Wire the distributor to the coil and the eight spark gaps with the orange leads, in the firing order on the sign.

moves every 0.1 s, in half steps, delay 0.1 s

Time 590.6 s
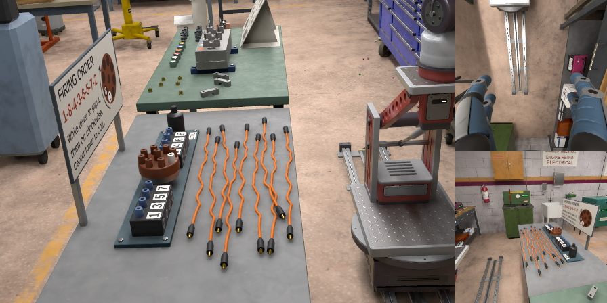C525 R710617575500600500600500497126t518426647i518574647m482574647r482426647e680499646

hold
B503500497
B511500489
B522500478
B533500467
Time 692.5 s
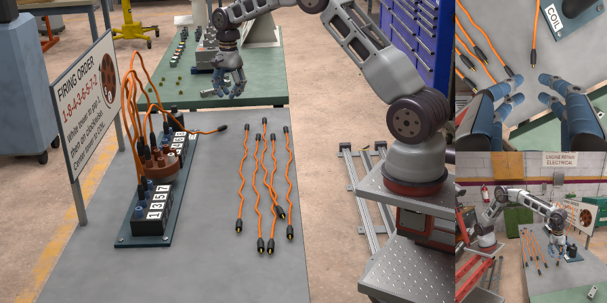C525 R493661704494600495417498555024t518480647i518520647m482520647r482480647e562572645

hold
hold
hold
R487520485
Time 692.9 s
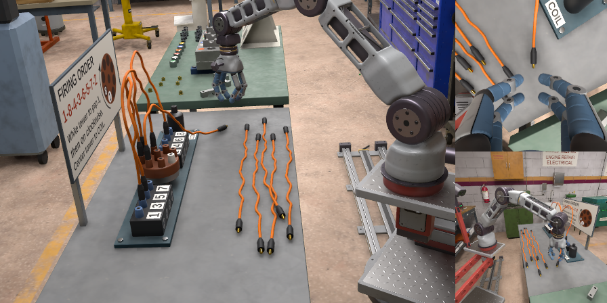C525 R493664704495600494417499556024t518480647i518520647m482520647r482480647e562574646

R473542471500502500500
R460566456499504498500
R458572455
R464572461500502500500
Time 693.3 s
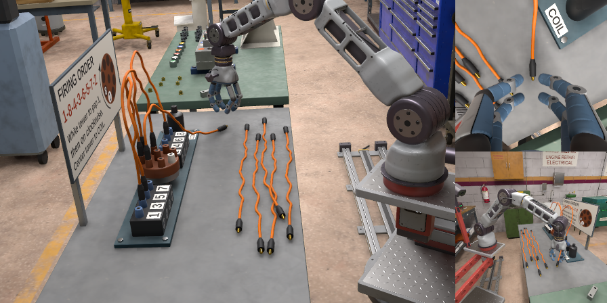C525 R487674698496600494418500557024t518480647i518520647m482520647r482480647e558576645

R479560475
R490544489
R496532495
R499520498
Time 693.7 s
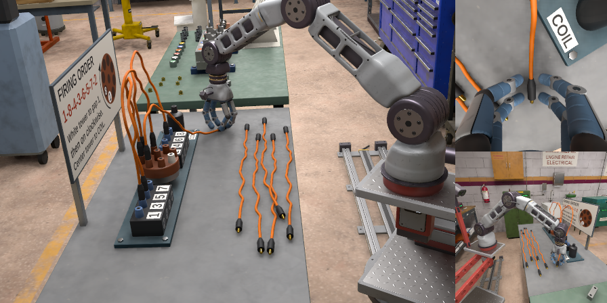C525 R483685693496600494418500558024t518480647i518520647m482520647r482480647e552581644

R499512498
R500506500
hold
hold
Rt500503500i500497500m500496500r500504500
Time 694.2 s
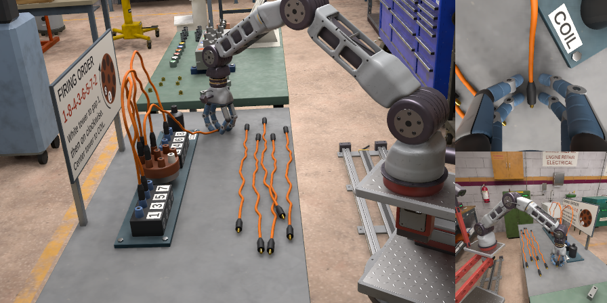C525 R483687693495600494418500558024t518480647i518520647m482520647r482480647e552582645

Rt500505500i500495500m500494500r500505500
Rr500505500
Rt500505500i500495500m500494500r500505500
Rt500505500i500495500m500494500r500505500
Rt500505500i500495500m500499500r500501500
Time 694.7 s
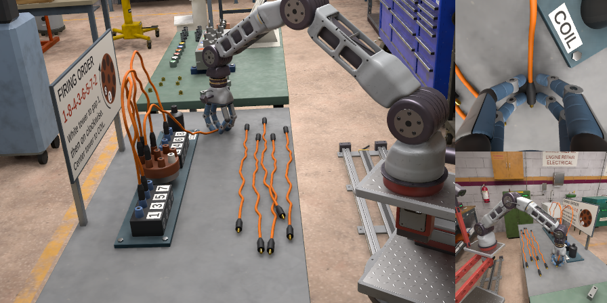C525 R483687693495600494418500558014t518485647i518515647m482515647r482484647e552582645

Rt500505500i500495500
Rt500505500i500495500
Rt500501500i500495500
Rt500500499i500493499
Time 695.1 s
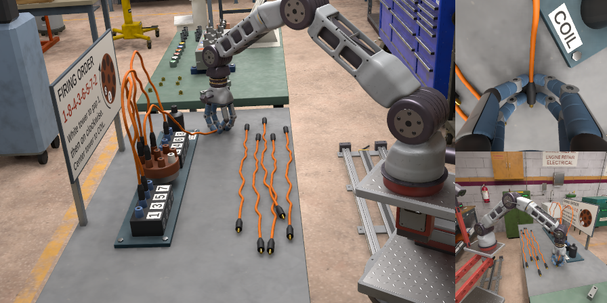C525 R483687693495600494418500558005t518490647i518511647m482515647r482485647e552582645

Rt500506497i500492496m500493497r500507497
Rt500517492i500479489m500479490r500521490
Rt500526487i500468480m500467482r500533482
Rt500528484i500464476m500464478r500536478
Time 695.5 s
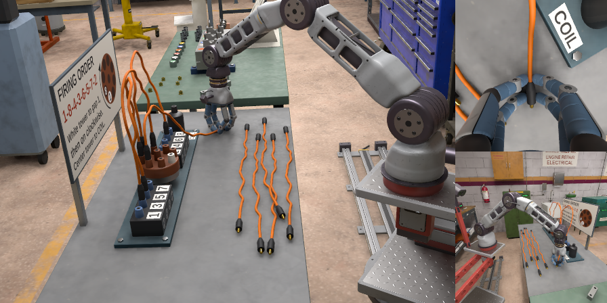C525 R483688693496600494418500558004t518490647i518510647m482514646r482486646e552582645

R499492498r500535479
R499478496501500502500m500465479
R494462487504504507500
R487454473511512513500
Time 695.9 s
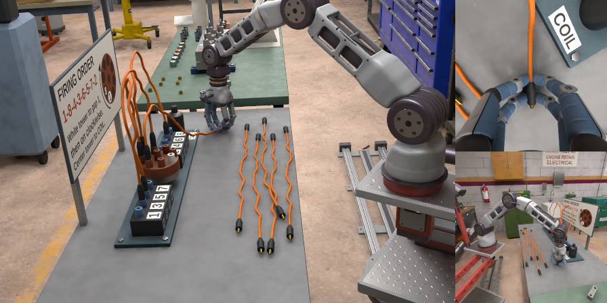C525 R483686693495600494418499558003t518491647i518510647m482513646r482487646e552581644

R480450460518524522500
R477452451520536529500
R474456446521542537500
R475462443518542542500
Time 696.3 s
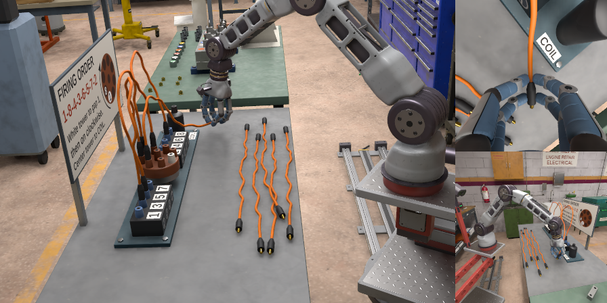C525 R479676686481598507430482569003t518491647i518510647m482513646r482487646e558569634

R474462441513538546500
R474464441508536550500
R472466440503532554500
R472468442499528555500
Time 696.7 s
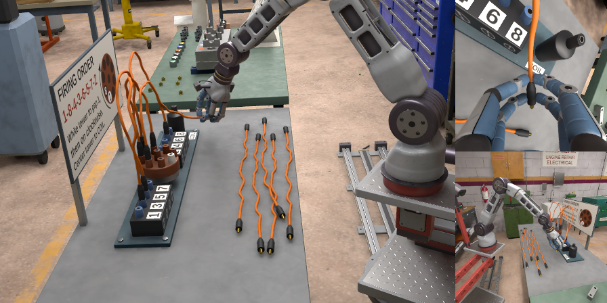C525 R473668674455586525462457582003t518491647i518510647m482513646r482487646e567558621

R475468443495524554500
R475470443489520556500
R472472440484516560500
R471476444482514559500
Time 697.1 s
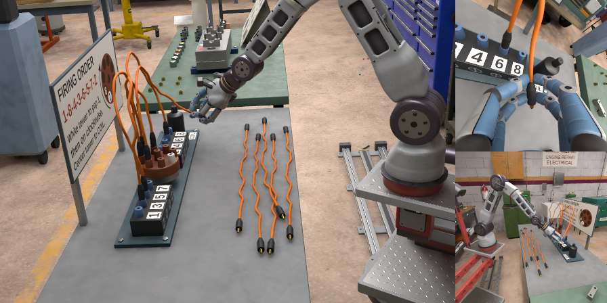C525 R467661662430564532496452588003t518491647i518510647m482513646r482487646e570553614

R472480448478512560500
R474482452475508559500
R471484451473502559500
R465486451473498558500
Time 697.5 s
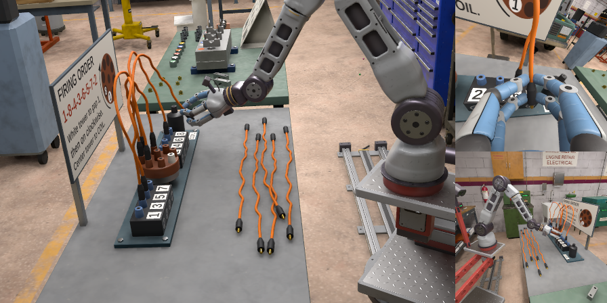C525 R461656651412536531521471593003t518491647i518510647m482513646r482487646e566555612

R459492452475496551500
R451498459480494540500
R448502471489492529500
R455506485497494516500
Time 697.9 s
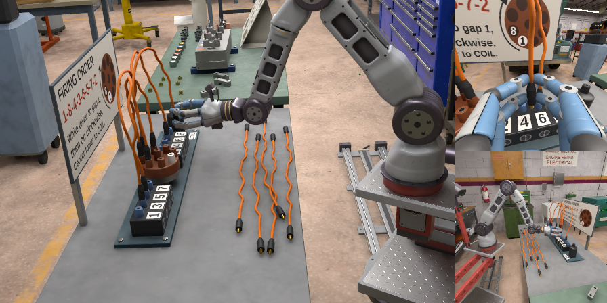C525 R453653641403508525525497597003t518491647i518510647m482513646r482487646e554564612

R469506496500498506500
R485504499
hold
R501500502
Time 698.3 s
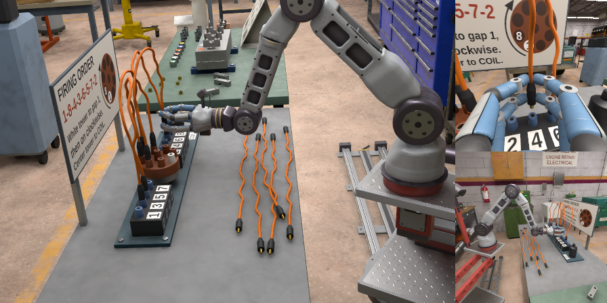C525 R446654639403501522522500597003t518491647i518510647m482513646r482487646e548569613

hold
hold
R496512501504500501500
R492524501506498500500
